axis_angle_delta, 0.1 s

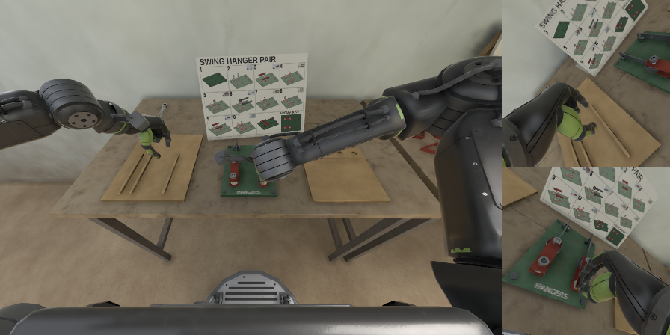R 412 -36 52, 3 -1 -100, 99 -11 3, 10, tips 15 35 124, 24 58 125, 6 61 125, -10 43 56, -22 42 51. L 466 268 114, 0 0 -100, -97 26 0, 22, tips 15 -21 124, 15 -72 125, 7 -44 74, -10 -40 66, -21 -39 59. Base. Head 0 50. Camera 99 2 463, 64 0 -77, 0 -100 0

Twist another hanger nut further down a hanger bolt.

right position: 0.1 0.1 0.0; rotation: -0.02 0.00 -1.00 24.0; gripper: 0.0; thumb: 0.1 0.6 -0.2; index: 0.0 -0.2 -0.1; middle: 0.0 -0.6 -0.2; ring: 0.0 0.0 0.0; little: 0.0 0.0 0.0
left position: 0.0 0.0 0.0; gripper: 2.1; thumb: 0.0 0.0 0.0; index: 0.0 0.0 0.0; middle: 0.0 0.0 0.0; ring: 0.0 0.0 0.0; little: 0.0 0.0 0.0
base: 0.0 0.0 0.0
